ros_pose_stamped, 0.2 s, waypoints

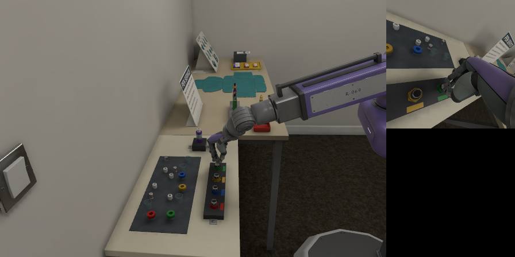R 637 126 60, 0 -1 -100, 84 -54 0, 6, tips 16 34 122, 24 55 121, 6 55 124, -8 29 64, -17 31 56. Base. Camera 423 1030 671, 28 -84 -46, -96 -29 -6
pose: {position: {x: 0.6371, y: 0.1261, z: 0.0597}, orientation: {x: 0.879, y: 0.477, z: -0.003, w: 0.003}}
gripper: {position: 0.0062}
thumb: {thumb_x: 0.0155, thumb_y: 0.0339, thumb_z: 0.1222}
index: {index_x: 0.0238, index_y: 0.0555, index_z: 0.1213}
middle: {middle_x: 0.0059, middle_y: 0.0549, middle_z: 0.1237}
ring: {ring_x: -0.0076, ring_y: 0.0286, ring_z: 0.0643}
little: {little_x: -0.0170, little_y: 0.0313, little_z: 0.0562}
base: {forward: 0.0000, left: 0.0000, turn_left: 0.000}

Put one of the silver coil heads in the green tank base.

pose: {position: {x: 0.6373, y: 0.1261, z: 0.0591}, orientation: {x: 0.879, y: 0.477, z: -0.002, w: 0.003}}
gripper: {position: 0.0072}
thumb: {thumb_x: 0.0157, thumb_y: 0.0336, thumb_z: 0.1220}
index: {index_x: 0.0239, index_y: 0.0563, index_z: 0.1213}
middle: {middle_x: 0.0059, middle_y: 0.0559, middle_z: 0.1237}
ring: {ring_x: -0.0076, ring_y: 0.0287, ring_z: 0.0633}
little: {little_x: -0.0170, little_y: 0.0313, little_z: 0.0572}
base: {forward: 0.0001, left: -0.0001, turn_left: 0.000}
